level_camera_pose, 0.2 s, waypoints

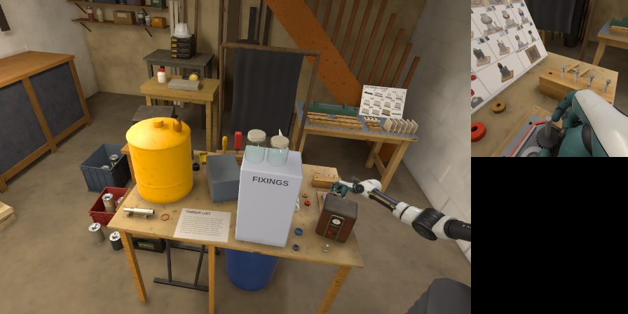R 595 982 1072, -55 84 -3, -7 -1 100, 26, tips 17 18 107, 17 75 108, 6 43 68, -10 42 60, -21 40 55. Base. Camera 1038, 3 57 82, 100 -5 0
R649746518445584497493499600026t500500500i500500500m500500500r500500500l500500500 B500500500

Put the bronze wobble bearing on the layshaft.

R649745518445584497493499600026t500500499i500501500m500500504r500498504l500500503
